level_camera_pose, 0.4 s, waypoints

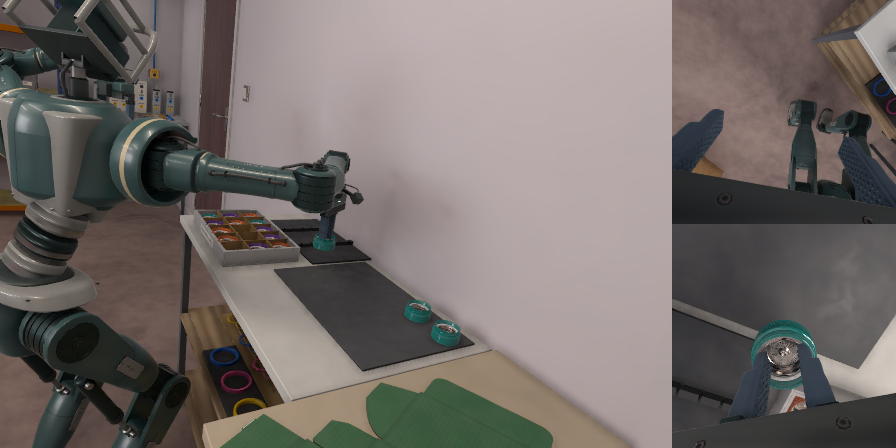R 30 394 1140, 0 100 0, -42 0 -91, 27. L -670 199 1382, 0 100 0, 90 0 -43, 110. Base. Camera 499, 4 30 95, 99 -15 0
R508598535500600500458500409027 L333550595500600500590500457110 B500500500

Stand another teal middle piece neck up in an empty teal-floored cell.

R485598548500600500458500409033
